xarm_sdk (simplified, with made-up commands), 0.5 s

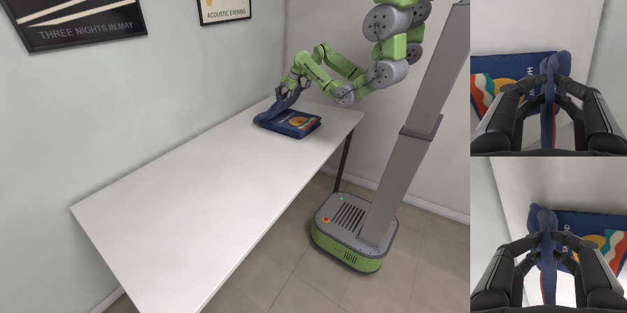R 554 -99 226, 46 0 -89, -89 -1 -46, 2, tips 17 -11 145, 18 7 143, -18 9 144, -18 -10 145. L 552 113 226, 46 0 -89, 89 1 46, 3, tips 19 11 145, 18 -7 143, -18 -7 143, -18 11 145. Base. Camera -151 1186 694, 60 -56 -57, -72 -69 -8
right.set_servo_cartesian([553.8, -99.3, 226.0, -152.7, -0.2, -89.6])
right.set_gripper_position(14)
right.move_thumb(17.1, -10.7, 144.8)
right.move_index(18.4, 7.4, 142.8)
right.move_middle(-18.4, 8.7, 143.8)
right.move_ring(-18.4, -10.2, 144.6)
left.set_servo_cartesian([552.3, 113.5, 225.6, 152.7, 0.1, 90.5])
left.set_gripper_position(17)
left.move_thumb(19.0, 11.3, 144.9)
left.move_index(18.4, -7.2, 142.9)
left.move_middle(-18.4, -6.8, 142.9)
left.move_ring(-18.4, 10.8, 144.9)
base.move(0.0, 0.0, 0.0)

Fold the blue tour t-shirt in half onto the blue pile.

right.set_servo_cartesian([503.3, -99.8, 172.4, -156.8, -0.2, -89.7])
right.set_gripper_position(0)
right.move_thumb(18.4, 20.1, 124.9)
right.move_index(18.4, -30.7, 114.0)
right.move_middle(-18.4, -31.2, 113.4)
right.move_ring(-18.4, 31.6, 113.3)
left.set_servo_cartesian([501.0, 112.5, 172.0, 156.7, 0.3, 90.3])
left.set_gripper_position(0)
left.move_thumb(18.7, -18.5, 125.5)
left.move_index(18.4, 31.0, 114.0)
left.move_middle(-18.4, 30.7, 113.4)
left.move_ring(-18.4, -32.0, 112.1)
base.move(-0.1, -0.1, 0.0)
